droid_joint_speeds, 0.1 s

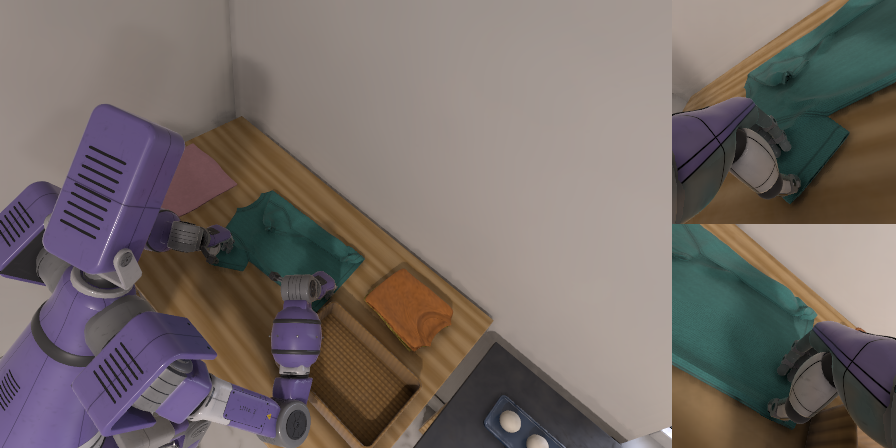R joints 61 37 -35 115 27 -84 37, 531 -158 798, 0 0 -100, 99 10 0, 32, tips 15 24 124, 21 70 125, 4 70 126, -12 71 122. L joints 60 39 -53 137 11 -108 75, 418 130 797, 0 1 -100, -96 -26 0, 32, tips 15 -24 124, 21 -71 125, 4 -71 125, -13 -71 121. Torso joints 351. Base. Camera 43 -526 1888, 52 37 -77, 70 -70 13

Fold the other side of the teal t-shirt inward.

[-0.02, 0.00, -0.01, -0.02, -0.01, 0.03, 0.00, 0.67, 0.000, 0.000, 0.000, 0.000, 0.000, 0.000, 0.000, 0.000, 0.000, 0.000, 0.000, 0.000, -0.03, 0.01, -0.02, -0.03, -0.03, 0.05, 0.01, 0.67, 0.000, 0.000, 0.000, 0.000, 0.000, 0.000, 0.000, 0.000, 0.000, 0.000, 0.000, 0.000, 0.000, 0.000, 0.000, 0.00]
